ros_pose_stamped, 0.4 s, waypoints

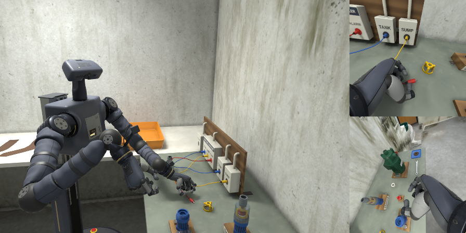R 596 -370 314, 63 49 -60, 32 -87 -37, 13, tips 17 27 106, 17 67 108, 6 43 74, -10 40 66, -21 39 60. L 640 7 35, 47 -45 -76, -69 -73 0, 13, tips 18 -27 107, 17 -67 108, 6 -44 74, -10 -40 66, -21 -39 60. Base. Camera 808 -1034 748, -23 94 -27, 97 24 2
right_pose: {position: {x: 0.5955, y: -0.3704, z: 0.3143}, orientation: {x: -0.890, y: -0.079, z: -0.378, w: 0.242}}
right_gripper: {position: 0.0131}
right_thumb: {thumb_x: 0.0171, thumb_y: 0.0272, thumb_z: 0.1062}
right_index: {index_x: 0.0172, index_y: 0.0671, index_z: 0.1078}
right_middle: {middle_x: 0.0064, middle_y: 0.0435, middle_z: 0.0740}
right_ring: {ring_x: -0.0097, ring_y: 0.0399, ring_z: 0.0659}
right_little: {little_x: -0.0213, little_y: 0.0387, little_z: 0.0598}
left_pose: {position: {x: 0.6404, y: 0.0069, z: 0.0349}, orientation: {x: 0.871, y: -0.346, z: 0.323, w: 0.130}}
left_gripper: {position: 0.0132}
left_thumb: {thumb_x: 0.0176, thumb_y: -0.0271, thumb_z: 0.1067}
left_index: {index_x: 0.0174, index_y: -0.0666, index_z: 0.1077}
left_middle: {middle_x: 0.0065, middle_y: -0.0438, middle_z: 0.0741}
left_ring: {ring_x: -0.0102, ring_y: -0.0401, ring_z: 0.0660}
left_little: {little_x: -0.0212, little_y: -0.0387, little_z: 0.0597}
base: {forward: 0.0000, left: 0.0000, turn_left: 0.000}

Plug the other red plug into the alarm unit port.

right_pose: {position: {x: 0.5954, y: -0.3704, z: 0.3144}, orientation: {x: -0.890, y: -0.079, z: -0.378, w: 0.243}}
right_gripper: {position: 0.0136}
right_thumb: {thumb_x: 0.0172, thumb_y: 0.0269, thumb_z: 0.1063}
right_index: {index_x: 0.0170, index_y: 0.0670, index_z: 0.1077}
right_middle: {middle_x: 0.0063, middle_y: 0.0435, middle_z: 0.0742}
right_ring: {ring_x: -0.0097, ring_y: 0.0399, ring_z: 0.0658}
right_little: {little_x: -0.0210, little_y: 0.0392, little_z: 0.0594}
left_pose: {position: {x: 0.6545, y: 0.0020, z: -0.0006}, orientation: {x: 0.893, y: -0.350, z: 0.264, w: 0.105}}
left_gripper: {position: 0.0134}
left_thumb: {thumb_x: 0.0172, thumb_y: -0.0266, thumb_z: 0.1059}
left_index: {index_x: 0.0169, index_y: -0.0666, index_z: 0.1077}
left_middle: {middle_x: 0.0065, middle_y: -0.0439, middle_z: 0.0743}
left_ring: {ring_x: -0.0103, ring_y: -0.0400, ring_z: 0.0660}
left_little: {little_x: -0.0215, little_y: -0.0388, little_z: 0.0597}
